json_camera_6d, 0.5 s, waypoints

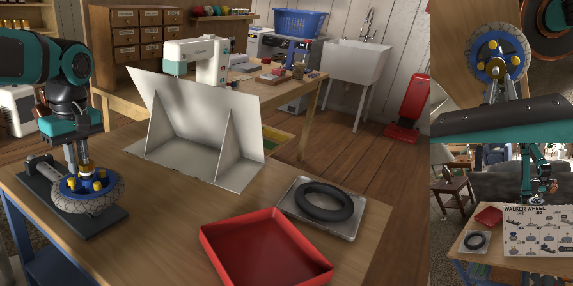R -298 49 665, -7 89 44, -62 31 -72, 13. Camera 488, 7 -89 -45
{"arm": {"position": [-0.298, 0.049, 0.665], "rotation": [0.780, 0.327, -0.533, -0.622, 0.309, -0.720], "gripper": 0.013}}

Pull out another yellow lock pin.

{"arm": {"position": [-0.295, 0.043, 0.663], "rotation": [0.735, 0.348, -0.582, -0.674, 0.284, -0.682], "gripper": 0.044}}
